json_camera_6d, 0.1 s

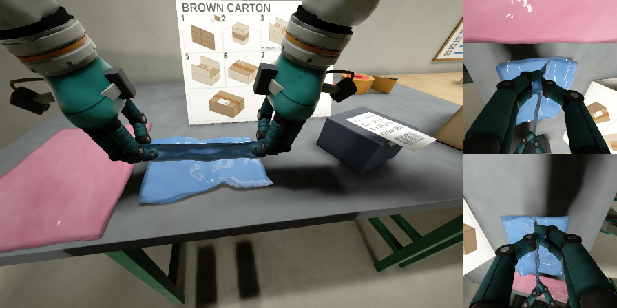R 55 -15 288, -17 61 78, 12 79 -60, 0, tips 0 -2 145, 12 0 145, -12 4 147. L -148 -7 281, 10 59 80, -12 -80 59, 0, tips 0 1 144, 12 -4 148, -12 -3 147. Base. Head -7 40. Camera 236, 0 -76 -65
{"right": {"position": [0.055, -0.015, 0.288], "rotation": [0.979, 0.007, 0.203, 0.118, 0.794, -0.596], "gripper": 0.000, "thumb": [0.000, -0.002, 0.145], "index": [0.012, 0.000, 0.145], "middle": [-0.012, 0.004, 0.147]}, "left": {"position": [-0.148, -0.007, 0.281], "rotation": [-0.988, 0.157, 0.008, -0.122, -0.796, 0.594], "gripper": 0.000, "thumb": [0.000, 0.001, 0.144], "index": [0.012, -0.004, 0.148], "middle": [-0.012, -0.003, 0.147]}, "base": [0.000, 0.000, 0.000], "head": [-0.124, 0.705]}

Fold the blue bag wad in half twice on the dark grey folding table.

{"right": {"position": [0.052, -0.046, 0.287], "rotation": [0.980, 0.009, 0.197, 0.120, 0.767, -0.630], "gripper": 0.000, "thumb": [0.000, 0.021, 0.129], "index": [0.012, -0.018, 0.135], "middle": [-0.012, -0.017, 0.134]}, "left": {"position": [-0.151, -0.033, 0.277], "rotation": [-0.987, 0.164, 0.007, -0.123, -0.768, 0.628], "gripper": 0.000, "thumb": [0.000, -0.021, 0.129], "index": [0.012, 0.018, 0.135], "middle": [-0.012, 0.019, 0.134]}, "base": [0.000, 0.000, 0.000], "head": [-0.122, 0.703]}
